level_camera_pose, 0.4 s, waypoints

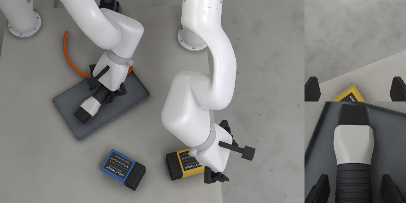R -177 1082 492, -42 80 -43, -76 -6 65, 68. L 194 912 213, 55 82 -19, -34 1 -94, 89. Camera 1134, 0 92 39, 100 0 0
R456770373458580457424494565068 L549728303555582481466501406089

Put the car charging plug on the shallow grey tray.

R461752378457580457424494564068
